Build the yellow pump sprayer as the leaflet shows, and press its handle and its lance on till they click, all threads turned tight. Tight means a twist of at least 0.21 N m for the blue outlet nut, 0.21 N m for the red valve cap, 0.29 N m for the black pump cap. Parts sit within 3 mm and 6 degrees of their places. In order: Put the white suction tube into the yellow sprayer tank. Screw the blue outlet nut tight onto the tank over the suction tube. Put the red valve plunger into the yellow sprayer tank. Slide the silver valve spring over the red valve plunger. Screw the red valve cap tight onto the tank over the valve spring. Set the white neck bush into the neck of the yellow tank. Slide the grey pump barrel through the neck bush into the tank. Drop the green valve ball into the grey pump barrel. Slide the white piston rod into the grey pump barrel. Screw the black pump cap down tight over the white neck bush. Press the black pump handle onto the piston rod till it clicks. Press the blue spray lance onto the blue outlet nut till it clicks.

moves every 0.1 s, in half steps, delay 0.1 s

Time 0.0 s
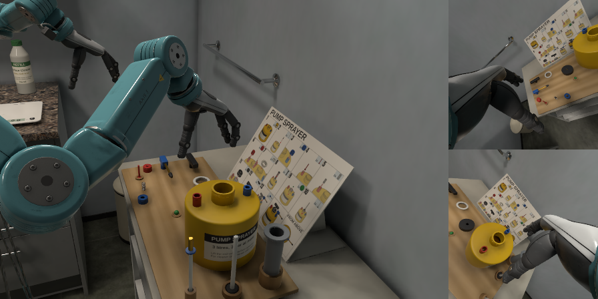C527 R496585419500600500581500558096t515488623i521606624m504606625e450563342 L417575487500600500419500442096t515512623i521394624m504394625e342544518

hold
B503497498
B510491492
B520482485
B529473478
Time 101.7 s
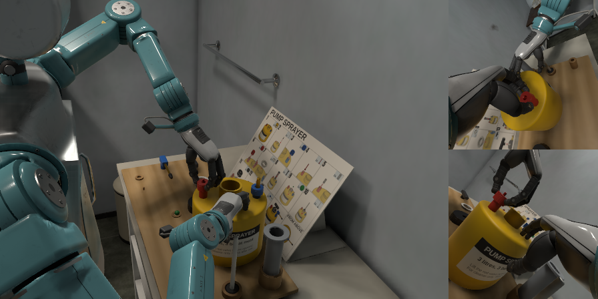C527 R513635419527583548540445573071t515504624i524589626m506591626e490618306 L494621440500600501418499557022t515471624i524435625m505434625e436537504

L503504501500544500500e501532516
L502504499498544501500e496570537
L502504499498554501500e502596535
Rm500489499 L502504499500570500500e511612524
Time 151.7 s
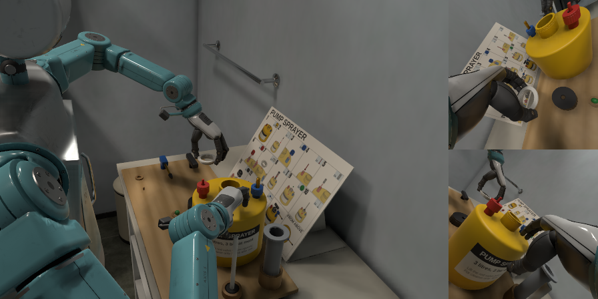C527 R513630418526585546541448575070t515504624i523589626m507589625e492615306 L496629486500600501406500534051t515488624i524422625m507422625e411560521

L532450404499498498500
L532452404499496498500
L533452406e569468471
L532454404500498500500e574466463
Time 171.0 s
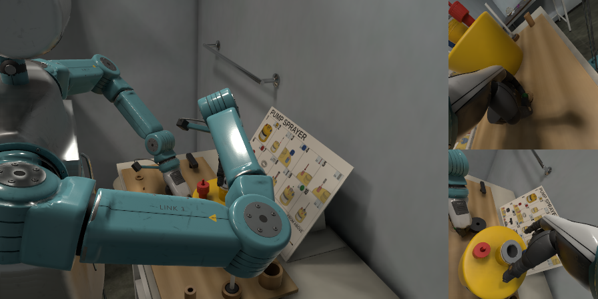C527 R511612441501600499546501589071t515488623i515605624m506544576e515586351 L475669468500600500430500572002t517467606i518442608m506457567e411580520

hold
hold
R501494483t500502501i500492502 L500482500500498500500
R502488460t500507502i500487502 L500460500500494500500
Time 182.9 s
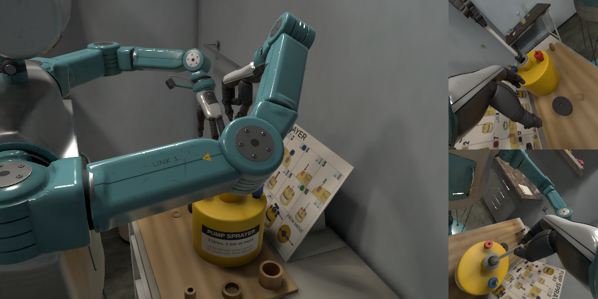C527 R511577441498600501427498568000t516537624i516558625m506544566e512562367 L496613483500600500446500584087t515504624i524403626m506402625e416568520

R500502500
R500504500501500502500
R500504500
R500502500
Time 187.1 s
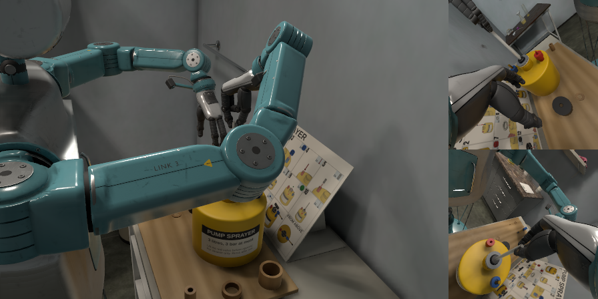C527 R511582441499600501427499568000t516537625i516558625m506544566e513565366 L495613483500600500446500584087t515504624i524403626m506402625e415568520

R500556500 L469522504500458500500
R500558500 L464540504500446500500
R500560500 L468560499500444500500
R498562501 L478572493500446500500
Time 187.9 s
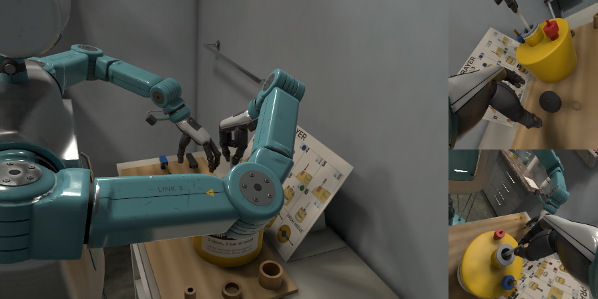C527 R511606441499600501427499568000t516537625i516558625m506544566e513581362 L487637481499600500403499524087t515504624i524403626m506402625e403575521

R500524500 L513578479501452497500
R500518500 L512566482502462499500e539544486
R500510500 L509548489502476499500
L504534495
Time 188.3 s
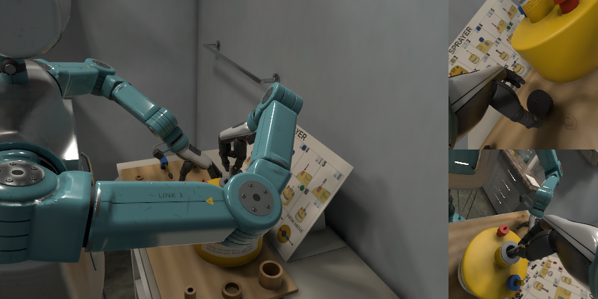C527 R511612441499600500427499568000t516537625i516558625m506544566e512583361 L489653476500600500400500493087t515504624i524403626m506402625e410585519

L500518500
L498506501500500500500
Rt499506498
hold
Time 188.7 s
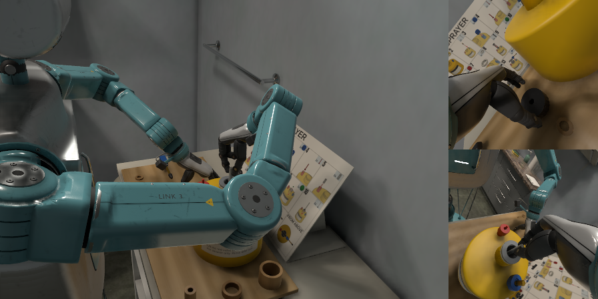C527 R511612441499600501427499568000t516537625i516558625m506544566e512583361 L490656476500600500400500490087t515504624i524403626m506402625e410586518

Rt500505498i501496499
Rt500501500i500499500
Rt501499500i500501500
Rt501498500
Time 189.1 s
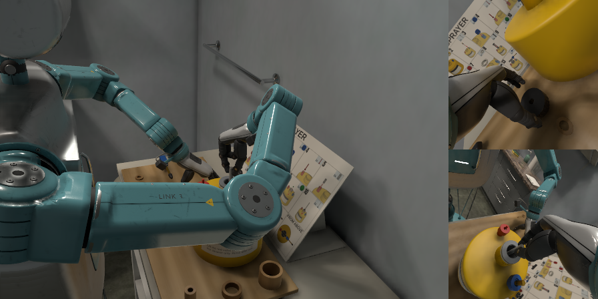C527 R511612441499600501427499568000t515537625i516559626m506544566e512583361 L490656476500600500400500490087t515504624i524403626m506402625e410586518

Rt501498500i500502500
Rt500498500i499503500
Rt500493500i499506500m500500501
Rt500492500i499506500m500500502
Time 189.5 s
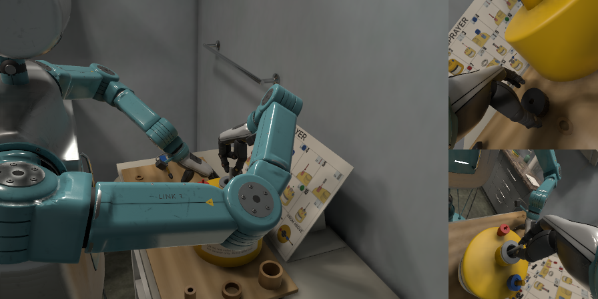C527 R511612441499600501427499568002t516535625i516560626m506544566e512583361 L490656476500600500400500490087t515504624i524403626m506402625e410586518

Rt500494500i500504500
Rm500500502
Rm500500502
Rm500500502
Rm500500502
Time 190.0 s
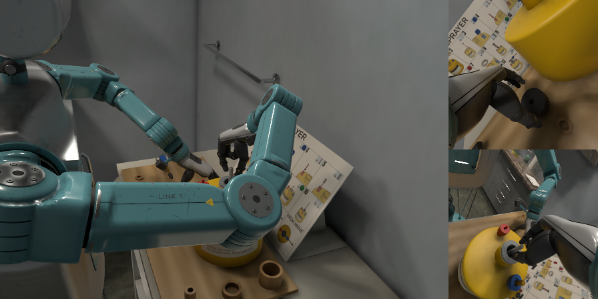C527 R511612441499600501427499568012t515528625i515566626m506544569e512583362 L490656476500600500400500490087t515504624i524403626m506402625e410586518

Rm500500502
Rm500500502
Rm500500502
Rm500500502
R500498500m500500502 L500502500
R500484500m500500502 L500514500
R500470500 L501526502
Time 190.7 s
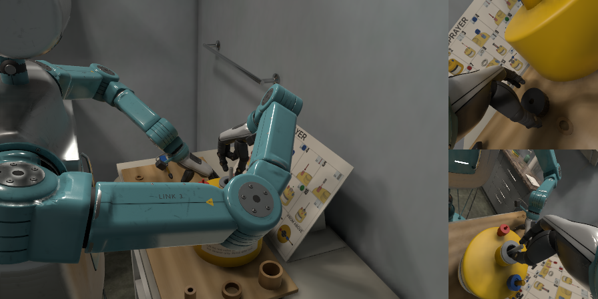C527 R511610441499600501427499568012t515527625i515566626m507543573e512582362 L490657476500600500400500490087t515504624i524403626m506402625e410587518

R500470500e506476501 L501530502
R500476500 L500526500
R500486500 L499516498
hold
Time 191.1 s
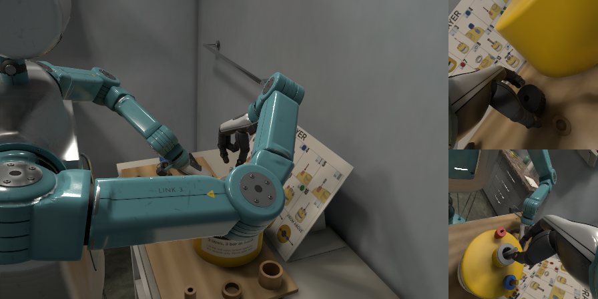C527 R511605441499600501427499568012t515527625i515566626m507543574e513579362 L490662477500600500400500490087t515504624i524403626m506402625e411589517

R500498500
Lt500496500i500502500m500503500
Lt500491500i500508500m500508500
Lt500487500i500511500m500512500
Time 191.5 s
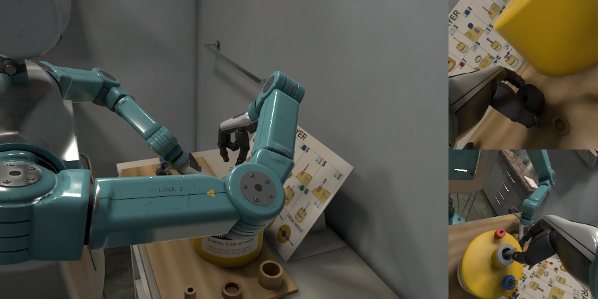C527 R511605441499600501427499568012t515527625i515566626m507543574e513578362 L489662476500600500400500490080t515500624i524405626m506405625e411589517

Lt500489500i500511500m500512500
Lt500496500i500501500m500502500
Lt500490500i500503500m500503500
Lt500482499i499506500m500506499
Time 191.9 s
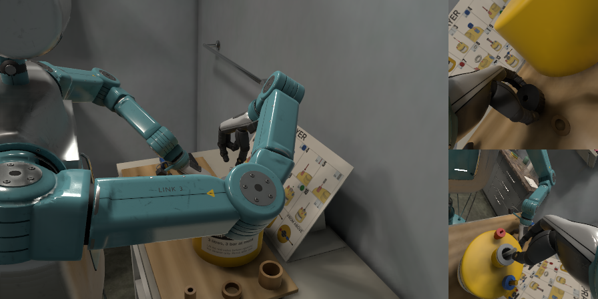C527 R511605441499600501427499568012t515527625i515566626m507543574e513578362 L489662476500600500400500490066t515493624i524412626m506412625e411589517

Lt501480499i499509500m500509499
Lt501480498i499511499m500512498
hold
Li499511500
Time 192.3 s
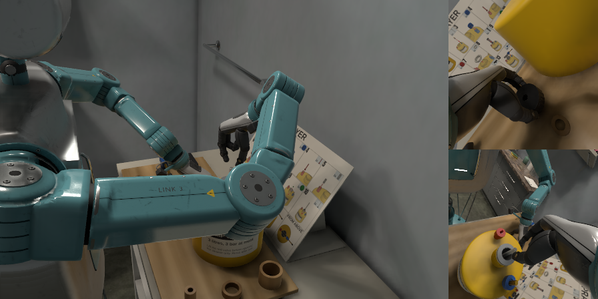C527 R511605441499600501427499568012t515527625i515566626m507543574e513578362 L489662476500600500400500490063t515491625i524413625m506413625e411589517

hold
hold
Rt500499500i500502500m500500501
Rt499491502i500512502m499501512
Rt499477502i501525502m498513534
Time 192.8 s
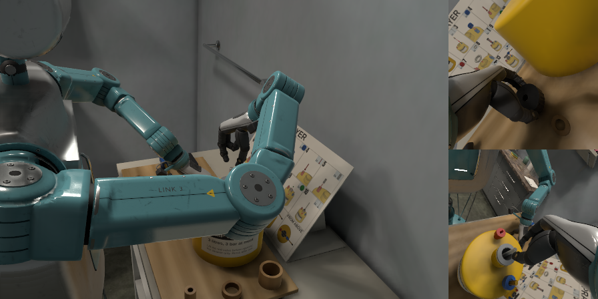C527 R511605441499600501427499568012t515527625i515566626m507543574e513578362 L489662476500600500400500490063t515491624i524413626m506413625e411589517

Rt500466499i504532499m497543547
Rt501469497i507527497m498557539
Ri506517496m502550518
Ri505508498m503527502
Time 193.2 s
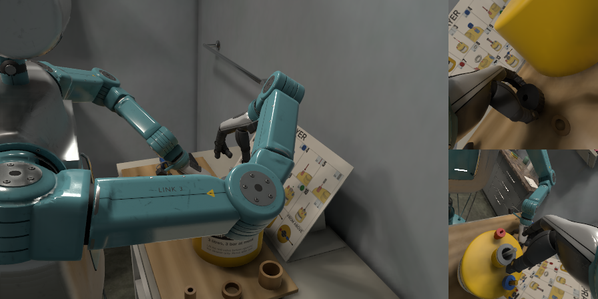C527 R511605441499600501427499568076t515497626i519598626m504578623e513578362 L489662476500600500400500490063t515491624i524413626m506413625e411589517

Rm502511499
hold
Rm500502500
R499490496503506501500t500509501i500494501m500493500 L500488500500498500500
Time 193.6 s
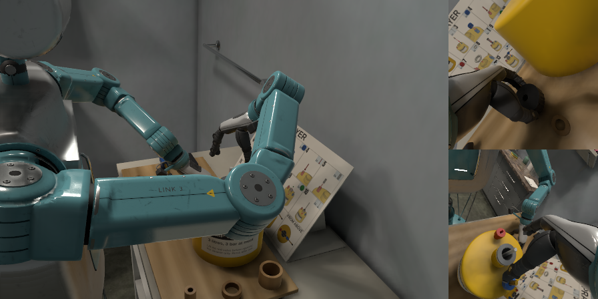C527 R511605441499600501427499568096t516488623i524606624m506606625e513578362 L489662476500600500400500490063t515491624i524413626m506413625e411589517

R502474489505514504500t500515501i500489501m500488500 L500468500500494500500
R504468478509528506500t499514501i500488501m500488500 L500442500500484500500
R506478465513540508500t499505500i500489500m500489500 L500418500500474500500e507470507
R508492454517548511500t500503500i500495500m500495500 L502400499500466500500
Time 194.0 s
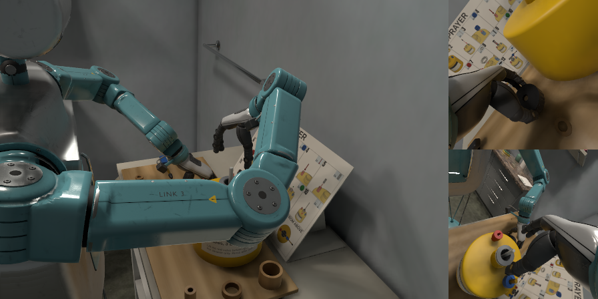C527 R511600438497600506438493578077t515502625i524594625m506594625e516581352 L489653477500600500402500482063t515491624i524413626m506413625e411585518

R509504448519552511500i500501500m501500500 L502390499500460500500
R508514444521554510500t500508500i500499500m500499500 L502388499501458502500
R508524440523556509500t500501500 L504388492501458502500e552460494
R506534441523556506500t500506500i500496500m500496500 L511392481500454500500
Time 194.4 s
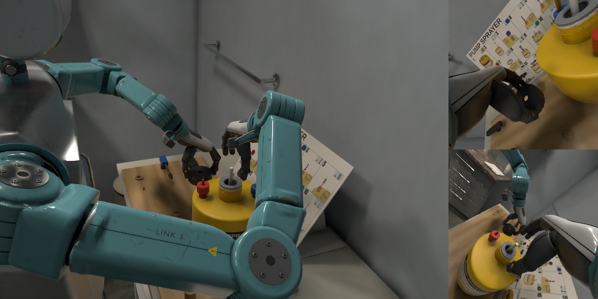C527 R513601428495598520469479593072t515505624i524592626m507592625e516588333 L490633477500600500409500458063t515491624i524413626m506413625e415580519

R504546449522556504500t500497500i500499500m500499500 L519398468500450500500
R501560458523556502500t500498500 L528410455499444503500e614444451
R499574469522554497500 L534424443499438503500e624420430
R497580478523552494500 L543434431501432502500e620404410
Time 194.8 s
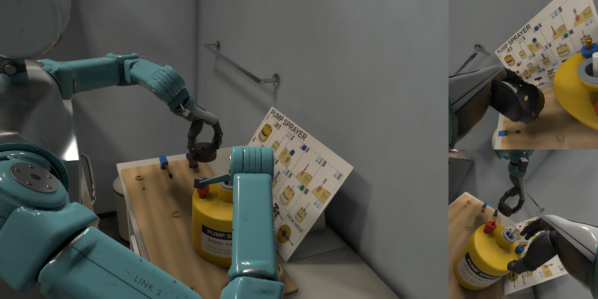C527 R514612417507592539514461591069t515505625i524589625m506589625e503603307 L494610469500600499435499424063t515491624i524413626m506413625e440566508

R497582488520548494500 L549446422501430502500e607392390
R498570494516540494500 L548456420503430501500e586396380
R498552497509526496500 L544466425502432499500e565418377
R500532500503512498500 L539480433500438500500e548440384
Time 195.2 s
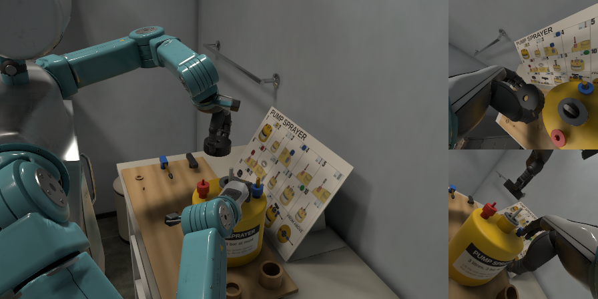C527 R514628415523586546540449576069t515505625i524589625m506589625e487620304 L504599452500600500481500402063t515491625i524413626m506413625e460546483

L535494441500448500500e537466396
L528510455500462500500e522480421
L517526474499478498500e516504456
R500500500 L508524490501488497500e512520485
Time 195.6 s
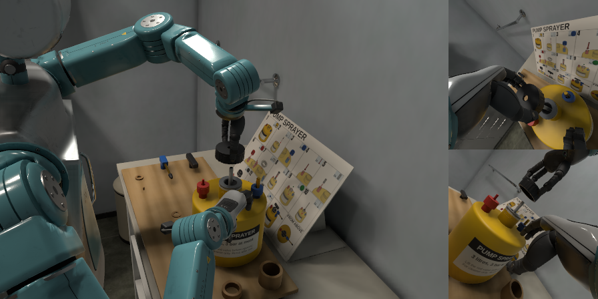C527 R514630415525585546542448574069t515505625i524589625m506589625e485621304 L511599441499600500516500401063t515491624i524413626m506413625e466541466

L502514499t502480498m500510499e504514499
hold
hold
hold
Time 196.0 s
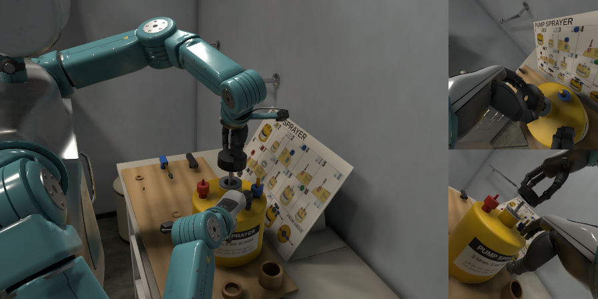C527 R514630415525585546541448575069t515505625i524589625m506589625e485620304 L511602440500600500520500402063t516491625i524413626m506413625e466543466

hold
hold
L497506499
L497512499
L500516500
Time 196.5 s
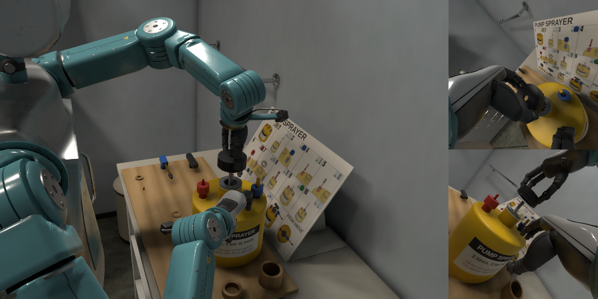C527 R514630415525585546541448575069t515505625i524589625m506589625e485620304 L511602440500600500519500402063t516491625i524413626m506413625e466543466

L500516500
L499518498
L500520500
L500524500
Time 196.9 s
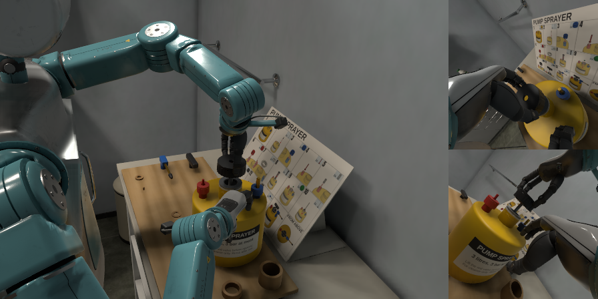C527 R514630415525585546541448575069t515505625i524589625m506589625e485620304 L511607440500600500519500402063t516491625i524413626m506413625e467546466

R500502500 L500526500e503522505
R500510500 L500528500e504528507
R501518502 L500526500e504530507
R502522503 L500524500e504522502
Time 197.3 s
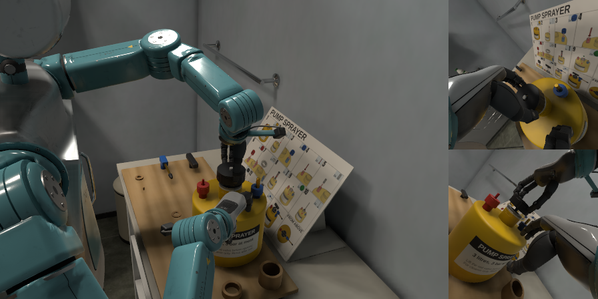C527 R514632415525585546541448575069t515505625i524589625m506589625e484621304 L511613440500600500519500402063t516491625i524413626m506413625e468552467

R502520503 L500518500
R499518503 L500518500
R501520502 L500516500
R502520503m500498500 L501512502
